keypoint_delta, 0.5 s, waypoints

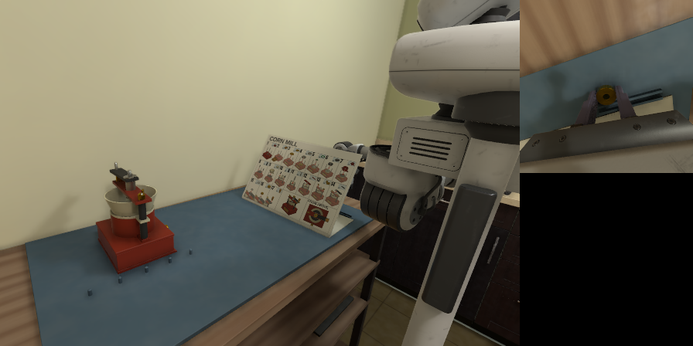R 346 427 1014, 0 100 0, 63 0 -78, 32. Base. Camera 1362, 2 30 95, 100 -7 0

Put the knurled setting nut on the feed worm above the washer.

R500314500520500475480501525 B500500500
